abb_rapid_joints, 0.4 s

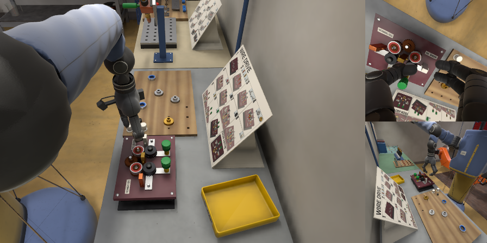R joints 119 38 -114 128 -72 14 80, 597 -156 139, 1 1 -100, -14 99 1, 37, tips 0 -31 158, 15 29 160, -15 29 160. Torso joints 609. Base. Camera 589 -726 730, 21 67 -71, 96 -29 1
MoveAbsJ [119.2,38.2,-113.6,128.4,-71.9,14.3,79.6], vmax, fine, tool0;
g_MoveTo 37.3;
Set_thumb [0.0,-30.9,158.1];
Set_index [15.2,28.7,160.2];
Set_middle [-15.2,29.0,159.9];
Set_torso [609.0];
Set_base [0.0,0.0,0.0];

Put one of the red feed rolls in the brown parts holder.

MoveAbsJ [120.4,40.3,-119.0,129.4,-69.4,12.5,90.0], vmax, fine, tool0;
Set_thumb [0.0,-30.8,158.1];
Set_index [15.2,28.8,160.1];
Set_middle [-15.2,29.4,159.8];
Set_base [-0.1,0.1,0.0];
